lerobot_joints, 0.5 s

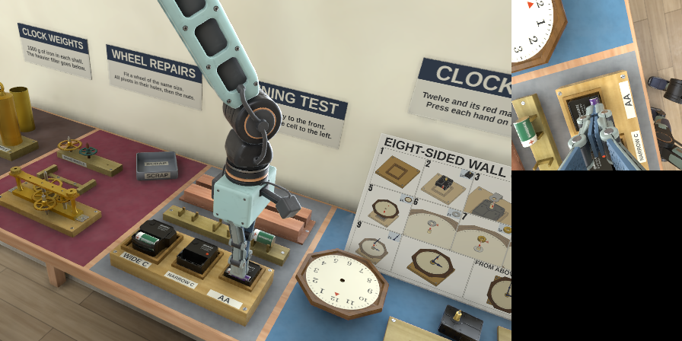R joints 10 42 -4 106 4 31 46, 498 -109 65, 1 -1 -100, -89 -46 0, 0. Torso joints 352. Camera 163 -526 575, 55 66 -51, 80 -60 9
{"j1.pos": 9.9, "j2.pos": 42.0, "j3.pos": -3.8, "j4.pos": 106.3, "j5.pos": 4.4, "j6.pos": 31.4, "j7.pos": 46.0, "grip.pos": 0, "t1.pos": 352.4}

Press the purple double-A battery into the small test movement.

{"j1.pos": 9.9, "j2.pos": 41.9, "j3.pos": -3.9, "j4.pos": 106.5, "j5.pos": 4.4, "j6.pos": 31.5, "j7.pos": 46.0, "grip.pos": 0, "t1.pos": 351.8}
